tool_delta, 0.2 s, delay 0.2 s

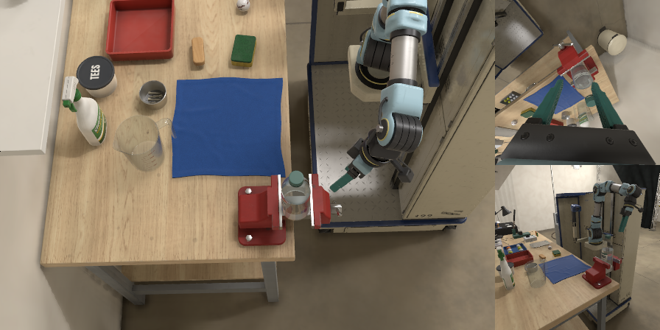R 134 1313 520, -38 93 -1, -58 -24 -77, 56. Camera 1612, -6 92 39, 100 6 0

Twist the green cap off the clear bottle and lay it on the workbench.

R444542497528518562500
